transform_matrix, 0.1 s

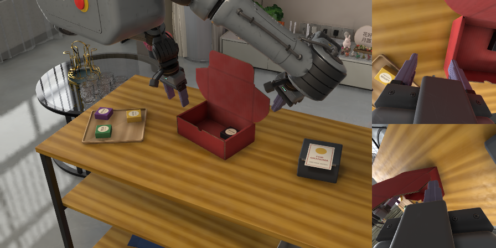R 452 -221 176, 12 46 -88, -16 -87 -47, 0. L 370 145 107, 21 -2 -98, -10 -100 0, 68. Base. Camera -628 -902 933, 59 60 -54, 69 -72 -4
right matrix: 0.980 -0.157 0.120 0.452 -0.195 -0.869 0.455 -0.221 0.033 -0.470 -0.882 0.176; gripper: 0.000
left matrix: 0.974 -0.096 0.207 0.370 -0.094 -0.995 -0.022 0.145 0.208 0.002 -0.978 0.107; gripper: 0.068
base: 0.000 0.000 0.000

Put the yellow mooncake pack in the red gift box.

right matrix: 0.980 -0.157 0.120 0.452 -0.195 -0.869 0.455 -0.221 0.033 -0.469 -0.883 0.176
left matrix: 0.953 -0.226 0.203 0.348 -0.220 -0.974 -0.049 0.187 0.208 0.002 -0.978 0.102; gripper: 0.071
